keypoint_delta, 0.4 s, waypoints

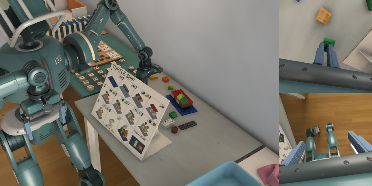R -299 683 785, 0 100 0, -73 0 -69, 110. L 40 956 1437, 1 100 0, -59 0 -81, 9. Base. Camera 1795, 1 57 82, 100 -1 0

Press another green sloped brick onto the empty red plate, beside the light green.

R500500500 L621442481499500512498501489
